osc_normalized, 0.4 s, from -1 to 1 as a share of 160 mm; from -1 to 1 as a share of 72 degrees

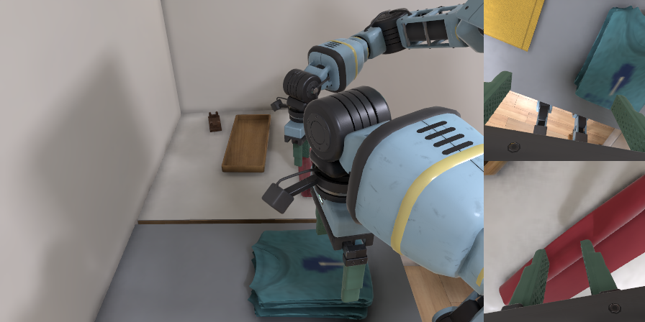R 407 -429 44, 0 1 -100, -62 -79 0, 36. L 484 92 229, 0 0 -100, 0 -100 0, 110. Base. Camera 621 466 656, -5 -83 -56, -99 11 -8

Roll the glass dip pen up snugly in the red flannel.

[-0.025, 0.007, -0.112, 0.000, 0.001, 0.018, 0.34, 0.000, 0.000, 0.000, 0.000, 0.000, 0.000, -1.00, 0.000, 0.000, 0.000]
